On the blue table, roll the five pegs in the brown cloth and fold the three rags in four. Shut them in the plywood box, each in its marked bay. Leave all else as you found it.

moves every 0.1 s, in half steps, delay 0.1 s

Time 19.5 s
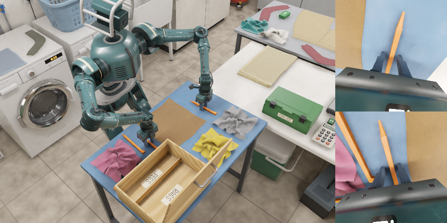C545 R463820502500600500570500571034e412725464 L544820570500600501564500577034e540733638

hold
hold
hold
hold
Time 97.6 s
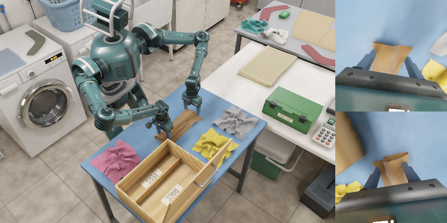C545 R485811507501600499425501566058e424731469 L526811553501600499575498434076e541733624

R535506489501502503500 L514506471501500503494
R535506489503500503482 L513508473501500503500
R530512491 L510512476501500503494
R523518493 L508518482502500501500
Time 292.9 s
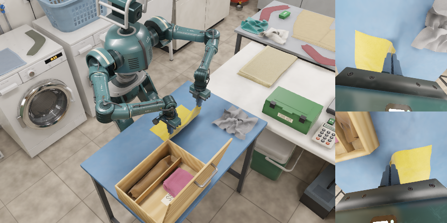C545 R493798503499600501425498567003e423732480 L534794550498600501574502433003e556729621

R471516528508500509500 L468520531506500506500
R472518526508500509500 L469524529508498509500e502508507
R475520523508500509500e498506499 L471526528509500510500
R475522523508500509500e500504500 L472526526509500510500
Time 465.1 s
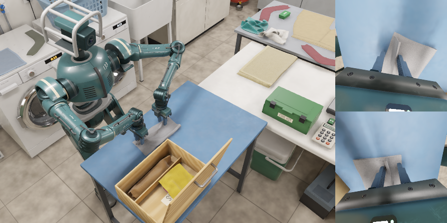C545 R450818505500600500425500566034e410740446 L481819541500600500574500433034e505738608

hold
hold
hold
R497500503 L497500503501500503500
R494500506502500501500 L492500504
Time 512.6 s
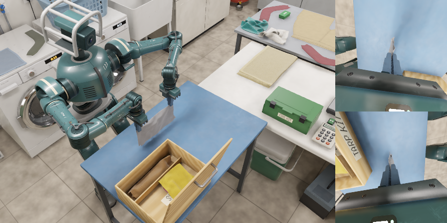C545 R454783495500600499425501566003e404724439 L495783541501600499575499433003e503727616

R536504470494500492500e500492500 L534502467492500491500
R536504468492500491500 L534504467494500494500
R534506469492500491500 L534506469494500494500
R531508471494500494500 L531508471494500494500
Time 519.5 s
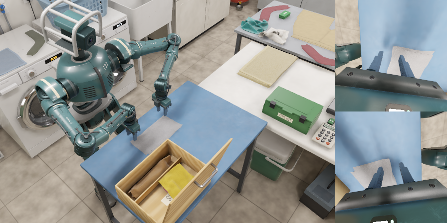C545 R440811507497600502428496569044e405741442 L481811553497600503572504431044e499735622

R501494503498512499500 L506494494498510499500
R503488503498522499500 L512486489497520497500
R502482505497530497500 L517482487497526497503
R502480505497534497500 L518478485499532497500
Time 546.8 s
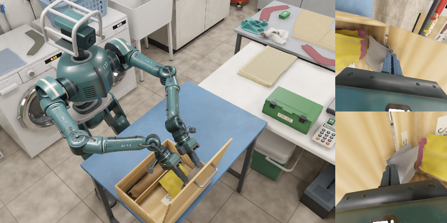C545 R510775416560567456450574545002e402734439 L527776434550568446551426455004e493730538

R503524497 L505524498
R503518497 L503518499
R501510498
hold
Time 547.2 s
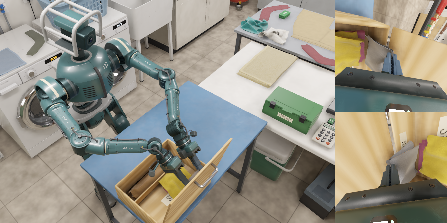C545 R512780415560567456450574544002e404736440 L528780433551567446550426456004e491732537

hold
hold
L502500501
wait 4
R497504503 L497504503
R494510506502502501500 L494510506502502501500
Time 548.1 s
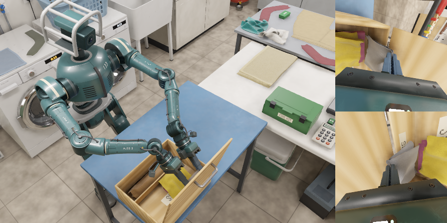C545 R512780415560567456450574545002e404736440 L528781433551567446550426456004e491733537

R488518511 L487516513503502503500
R483520513503500503500 L484518516503502503500
R477518518504500506500 L479516518503500503500e511494512
R476514521504500506500 L478514522505500504500
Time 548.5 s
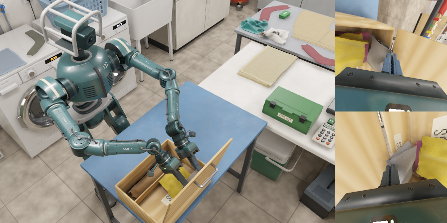C545 R509783417559568457450573546002e402738439 L526783435549568446551427454004e493733539

R476512521504500506500 L478510522506500506500
R476512521504500506500 L478510522506500506500
R478514520506500506500e488498492 L478514522506500506500
R478516520506500506500e492496493 L478516522506500506500
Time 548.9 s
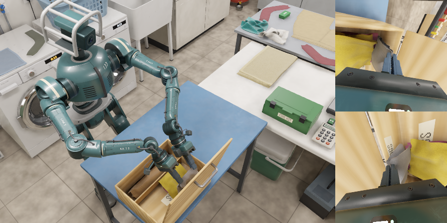C545 R504786421556572459447569548002e399738437 L521786440547572449554431452004e495732542

R478518520508500509500 L478518520508500509500
R476520519508500509500 L478518520508500509500
R478524520509500510500 L478522520509500510500
R479524518509500510500 L479524518509500510500
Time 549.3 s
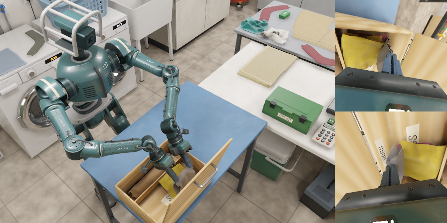C545 R500790425552577463443564552002e397738436 L516789444542577452558437448004e496733544

R481524519511500512500 L481526519511500512500
R482524517511500512500 L481526519511500512500
R482526517511500512500 L481526519511500512500
R482526517511500512500 L482524517513500513500
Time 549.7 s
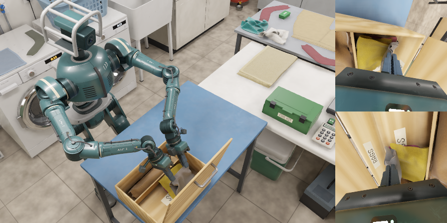C545 R496795429546583469438555556002e397740436 L512795448536583458562445444004e497734544

R485522514511500512500 L485520514511500510500
R489516509508500509500 L489516509508500507500
R494508504 L494510506
L497504501501500503500
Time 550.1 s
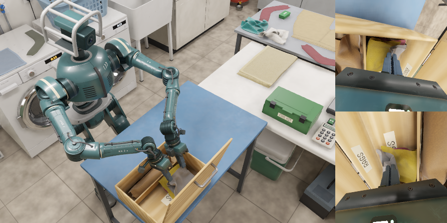C545 R492799432539588475434546560002e397741436 L509799451530588464566454441004e496736544

L500500500
hold
hold
hold
R497504503503500503500 L497504503503500503500
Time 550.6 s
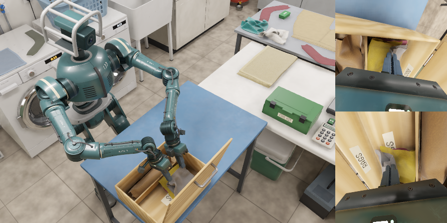C545 R492800432539589475434546560002e397741436 L508799451529589464566455440004e496736544

R494508504506500508500 L494510506506500506500
R489516507509500511500 L491516508509500510500
R488520511511498512500 L490520509511498512500
R488524511511500512500 L488522511511498512500
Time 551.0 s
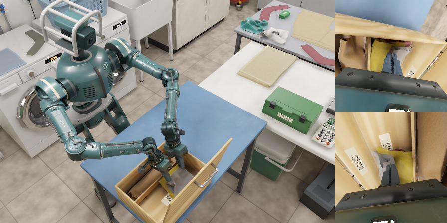C545 R491802433534592479432539562002e398741437 L507802452525592469568461439004e495737543

R489522509511500512500 L488522511511500512500
R491518508509500510500 L491520508509500510500
R494514504506500506500 L494514504506500506500
R497508503
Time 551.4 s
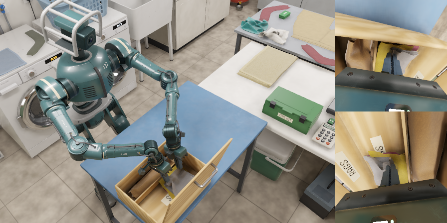C545 R488806435527595485429530564002e399743438 L505806454518595475571470437004e494739541

R499502502501500503500 L499502502
hold
hold
R500500500500500500510 L500500500500500500510
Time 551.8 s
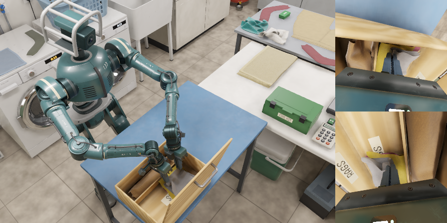C545 R488807436526596486429528564002e400744439 L505807454517595476572471436004e493740541

R500500500500500500505 L500500500500500500503
R500500500500500500504
hold
L500500500500500500505
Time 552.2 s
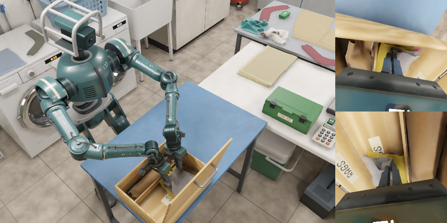C545 R488807435526596486429528564008e400743439 L505807454517595476572471437005e493740541

hold
hold
hold
R500500500500500500506 L500500500500500500505
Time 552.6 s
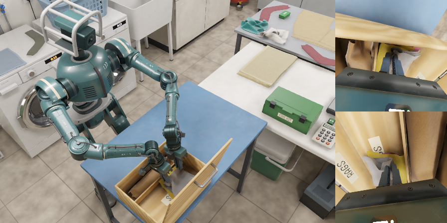C545 R488807436526596486429528564008e400743439 L505807454517595476572471437009e493740541

hold
hold
hold
R500500500500500500505 L500498500500500500505
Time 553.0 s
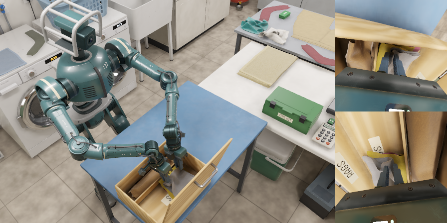C545 R488807436526596486429528564014e400743439 L505807454517595476572471437014e493740541

hold
hold
R498496499 L499496502
R497490501 L499490504
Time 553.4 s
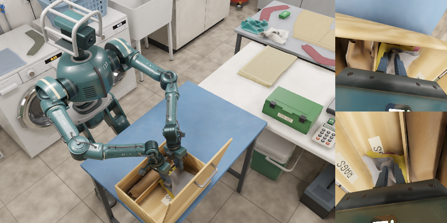C545 R488807436526596486429528564019e400743439 L505806454517595476572471436019e493740541

R495482502 L496484505
R494476504500500500503 L496478505500500500503
R492474504 L496474505e508480507
R492476504e492484491 L496474507
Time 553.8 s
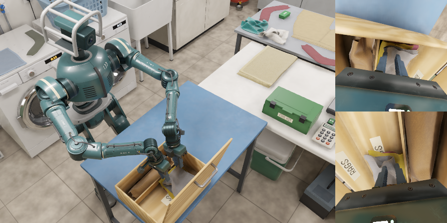C545 R487802436526596486429528564022e399742438 L504803455517595475572471437022e495738542

R490472503e491482490 L495472509
R492464504e491478490 L495466509
R490458505 L496456511
R488450504 L495450513
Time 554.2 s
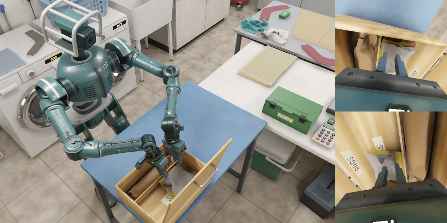C545 R486796437526596486429529564022e397738436 L503796457517595475572471437022e496734544

R485444506 L497444516
R487444506500500500503 L497444516500500500503
R487442506 L497442516
R487440506500500500504 L499440516
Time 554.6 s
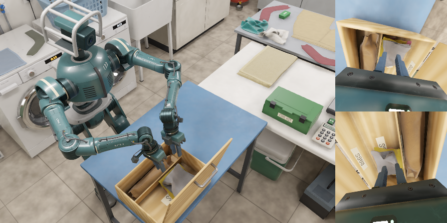C545 R483785438526596486429529564025e395734433 L502785460517595475572471437025e499729548

R487444506 L498442518e509466518
R488450504 L499450516e506470513
R492466504 L499466510e503478510
hold
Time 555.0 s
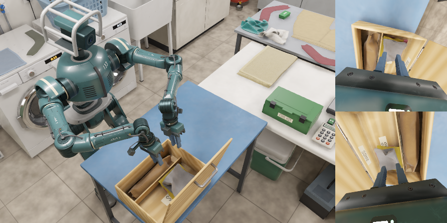C545 R480773439526595486429529564026e393728432 L502773463517595475572471437025e501722551

hold
hold
R508508496498500499497 L497498520504500501500
R513518492496500501500e511496506 L496496543508500503500
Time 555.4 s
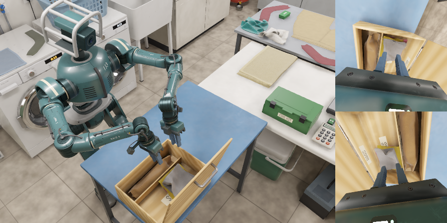C545 R480773439526596486429529564025e393728432 L502773464517595476572471437025e501721552

R520526490494500500496e516504510 L496492562511500506500
R525530488492500499492e521508512 L493492576513500506500
R525536488492502499500 L490492579514500507500
R526534486491502501497 L489492581514500507500
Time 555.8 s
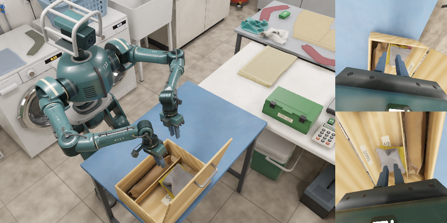C545 R485779437526595481429532563015e396729434 L500771477514598483573479435025e504720559

R525534488494502500500 L489486583514500507500
R522542486494500498500 L485490588514500509500e514490558
R518546485 L480492588515500511500e512488559
R516548484497500497496 L478494590513500513500
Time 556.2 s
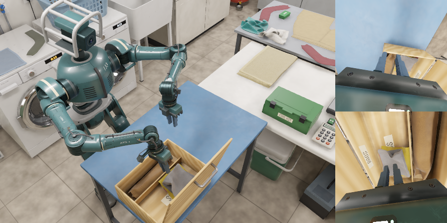C545 R490786434526594477430535562012e400732437 L497769495508599492574489433025e507719571

R517554487 L477494592513500513500
R517550487497500497500 L478492590513500513500
R514542490 L476492583513500513500
R510536491 L475494574511500512500
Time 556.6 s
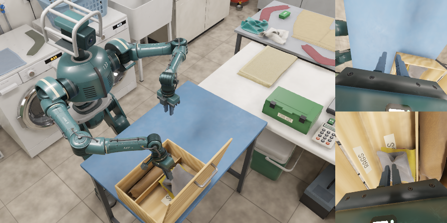C545 R493797431527593476430537561007e403737440 L492767513499600501574501433025e508719585

R507528492 L472498562509500510500
R504522493 L473500554509500510500
R504518495 L472500552510500508500
R504518495 L470500551508500507500e495496532
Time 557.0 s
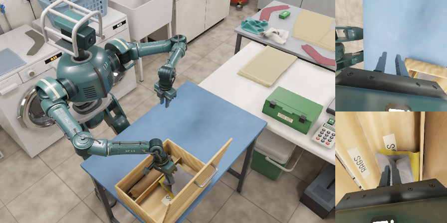C545 R494802430528593475430537561007e405740442 L486767526492599507574511433025e508720594

R504520495 L470500551508500509500
R504518495 L473500548508500509500
R503516497 L477500543506500506500
R501512496 L480500533504500506500
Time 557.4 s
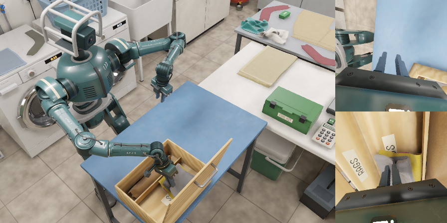C545 R495806429528593476430537561007e406742443 L480767537486598513573519434025e507720601

R501506498 L488500521
L494500511
L498500506
hold
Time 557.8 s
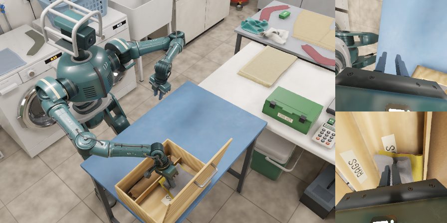C545 R495808429528593475430537561007e406743444 L478767541484598514573521434025e506720605

L499500502
hold
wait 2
R497492501
R494482504
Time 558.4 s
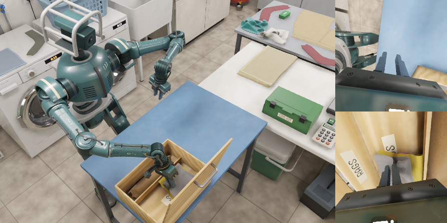C545 R495807429528593475430537561007e406743444 L478767541484598514572521434025e506720606

R491468508499502497500
R488456511
R485446514500502500500
R482442515501502503503
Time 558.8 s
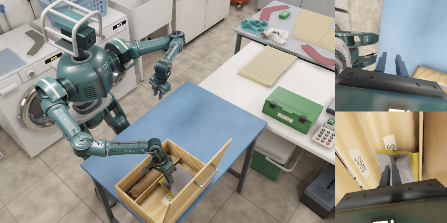C545 R493800430529592474431538562007e403740441 L478767541484598514572521434025e506720606

R482436515503502503500
R482432515505502504500
R482430515505502504500e493458489
R480430514507504504505
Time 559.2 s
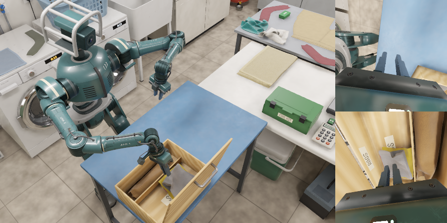C545 R489786433526594476431535564010e401734437 L478767541484598514572521434025e506720606

R476432515509506505500
R472434514511510504503
R465442511516516503500
R458444511521522501503
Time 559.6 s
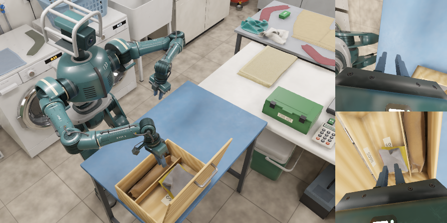C545 R484773436523596481434529569018e398727435 L478767541484598514572521434025e506721606

R452448509525526502500
R452450509525526502503
R452450509525526500500
R452448509525528500503
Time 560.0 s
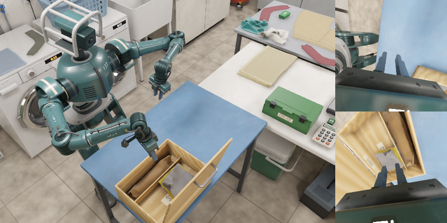C545 R475762438520598493448516584024e392724432 L478767541484598514572521434025e506721606

R451448508525528502500
R452448509525528502503e467482486
R452448509527528503500e460484486
R452448509527526501503
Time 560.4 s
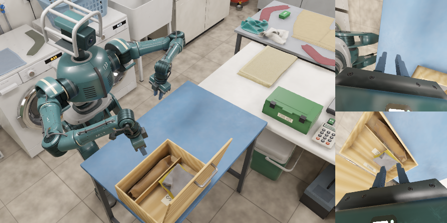C545 R465751440519598507467500594030e384721428 L478767541484598514572521434025e506721606

R452448509527526501500
R452448509525528502500
R451446508525528502500
R449448508525528502505
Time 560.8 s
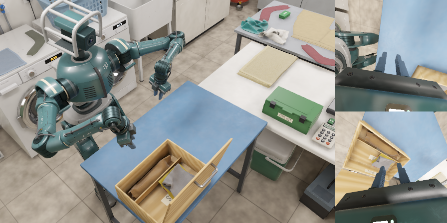C545 R455740441521596521486482597033e376719426 L478767541484598514572521434025e506721606

R445448507525526500500
R443450506525526500500
R443448506527528503500
R443448506527528503504
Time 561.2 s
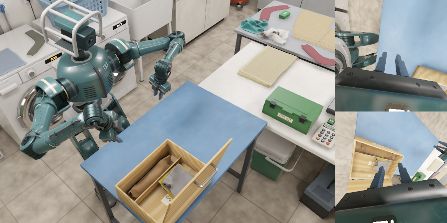C545 R443729443526591533505465593038e366718423 L478767541484598514572521434025e506721606

R443448506525526502500e446488498
R444448504525526500503
R444446504525528500500
R444448504525528500500
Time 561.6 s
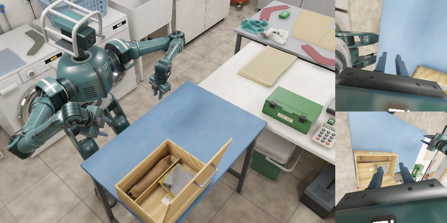C545 R431718444533584543524449582045e355717423 L478767541484598514572521434025e506721606

R443448506525526502500
R442448503527526503504
R446450503525526502500
R451454502523524501500
